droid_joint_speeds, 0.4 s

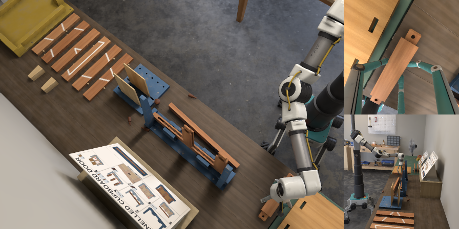R joints 49 11 -53 55 43 -85 136, 674 -142 834, 1 -1 -100, -23 -97 0, 49, tips 0 -46 203, 21 10 200, -21 10 200. Torso joints 524. Base. Camera 955 -377 2255, -29 -23 -93, -45 89 -8

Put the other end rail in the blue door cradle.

[-0.19, 0.34, -0.11, 0.88, -0.22, -0.07, -0.33, 0.81, 0.000, 0.000, 0.000, 0.000, 0.000, 0.000, 0.000, 0.000, 0.000, 0.000, 0.000, 0.000, 0.000]
